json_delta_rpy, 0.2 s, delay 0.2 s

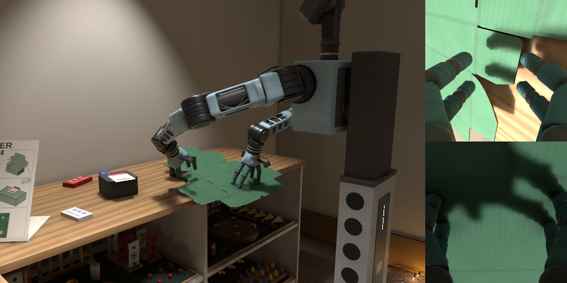R 414 -32 771, 26 0 -97, 0 100 0, 112, tips 19 -66 131, 19 67 131, -19 66 131, -19 -65 131. L 563 177 822, 11 -65 -75, 3 76 -65, 50, tips 19 33 131, 19 -33 131, -19 -33 131, -19 33 131. Base. Camera -526 1220 1230, 66 -73 -18, -74 -67 0

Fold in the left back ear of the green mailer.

{"left": {"position": {"x": 0.2, "y": -9.9, "z": -3.9}}}
